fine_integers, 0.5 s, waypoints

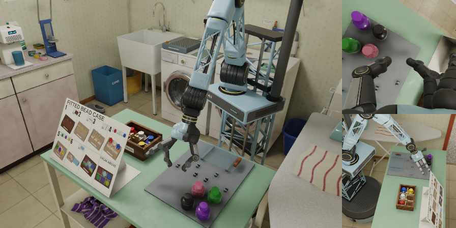R 640 332 942, 39 18 -90, 71 -68 16, 39, tips 0 -32 176, 30 124 157, 0 30 178, -30 124 157. Camera 1099 1036 1670, -45 -74 -51, -86 51 1
64049,33190,94162,-27872,-12495,-6853,3855,0,-3207,17602,3034,12431,15690,0,2978,17797,-3034,12440,15723

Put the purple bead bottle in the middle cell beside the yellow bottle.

62716,50636,92587,-30175,-8531,-6324,3838,0,-3276,17592,3034,12460,15664,0,2987,17790,-3034,12458,15760
